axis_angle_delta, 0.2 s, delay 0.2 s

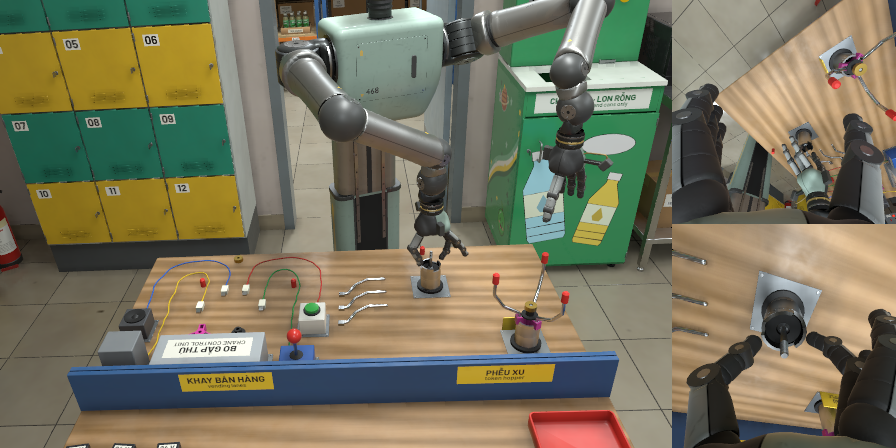R 371 17 99, 0 2 -100, -4 100 2, 48, tips 0 -33 144, 23 88 139, 0 32 146, -23 90 139. L 543 262 303, 0 0 -100, 56 -83 0, 126, tips 0 76 145, 23 -74 147, 0 -74 147, -23 -74 147. Base. Camera 1565 -572 996, -83 23 -51, 30 95 -5

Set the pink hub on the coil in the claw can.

right position: 0.2 -1.3 4.4; rotation: 0.18 0.20 0.96 6.4; gripper: 5.5; thumb: 0.0 -0.4 0.0; index: 0.0 1.3 -1.0; middle: 0.0 0.4 0.0; ring: 0.0 1.2 -0.9
left position: 0.0 0.0 0.0
base: 0.0 0.0 0.0
